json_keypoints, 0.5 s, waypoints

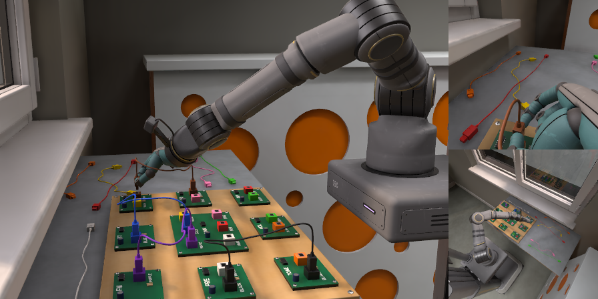R 588 -53 853, 68 -5 -73, -9 -100 -1, 3, tips 16 28 90, 17 49 92, 6 38 53. Base. Camera 582 909 1133, -17 -96 -22, -98 18 -1
{"arm": {"points": [505.9, -47.0, 940.5, 588.7, -41.9, 853.0, 586.6, -64.8, 852.8], "thumb": [15.6, 27.6, 90.2], "index": [16.6, 48.6, 91.7], "middle": [5.7, 37.8, 52.9]}, "base": [0.0, 0.0, 0.000]}

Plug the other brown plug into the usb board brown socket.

{"arm": {"points": [506.7, -48.9, 937.9, 588.9, -43.5, 850.1, 587.9, -63.4, 850.2], "thumb": [18.5, 36.6, 86.1], "index": [17.3, 40.0, 87.0], "middle": [5.7, 37.8, 52.8]}}
